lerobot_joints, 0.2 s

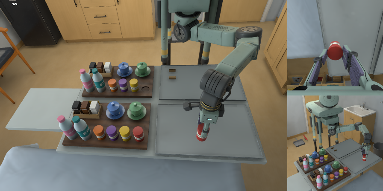R joints -51 106 83 80 76 99 59, 795 92 142, 0 0 -100, -100 0 0, 43. Torso joints 603. Base. Camera 1206 -3 804, -63 -19 -76, -18 98 -10
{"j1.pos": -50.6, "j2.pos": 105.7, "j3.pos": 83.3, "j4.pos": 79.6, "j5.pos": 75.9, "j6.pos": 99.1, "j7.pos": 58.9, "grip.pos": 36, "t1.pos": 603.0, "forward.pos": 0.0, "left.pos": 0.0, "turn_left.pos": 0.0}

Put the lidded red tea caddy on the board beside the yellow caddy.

{"j1.pos": -52.5, "j2.pos": 106.1, "j3.pos": 81.6, "j4.pos": 89.3, "j5.pos": 74.0, "j6.pos": 98.8, "j7.pos": 54.8, "grip.pos": 23, "t1.pos": 603.0, "forward.pos": -0.2, "left.pos": 0.0, "turn_left.pos": 0.0}
